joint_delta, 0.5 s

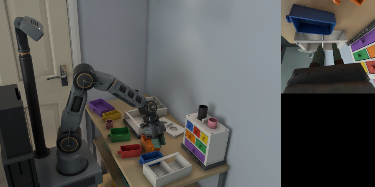R joints 15 10 118 -37 42 83, 449 -184 112, 14 -45 -88, 95 30 -1, 26. Torso joints 371. Base. Camera -142 -1053 870, 44 79 -42, 88 -47 2

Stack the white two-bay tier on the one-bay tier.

R557551442492551591500 B500500500
